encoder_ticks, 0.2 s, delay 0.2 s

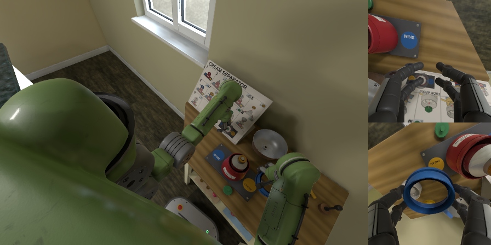R joints -14 -36 62 93 114 141 78, 417 -162 945, 20 -14 -97, 56 83 0, 93, tips 18 -56 147, 18 53 147, -18 53 147, -18 -56 147. L joints -5 -4 66 46 51 -137 -38, 537 161 932, 0 1 -100, 7 100 1, 24, tips 19 20 146, 18 -20 147, -18 -20 146, -18 20 147. Torso joints 756. Base. Camera 89 43 1591, 44 34 -83, 61 -79 0
1891,1640,2754,3109,3350,3649,2941,93,18,-56,147,18,53,147,-18,53,147,-18,-56,147,1993,2003,2797,2566,2628,493,1616,24,19,20,146,18,-20,147,-18,-20,146,-18,20,147,756,0,0,2048

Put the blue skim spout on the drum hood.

1870,1640,2804,3088,3394,3646,2767,78,18,-41,148,18,31,147,-18,29,147,-18,-29,147,1993,2002,2798,2566,2628,493,1616,24,19,20,147,18,-20,147,-18,-20,147,-18,21,147,756,0,0,2048
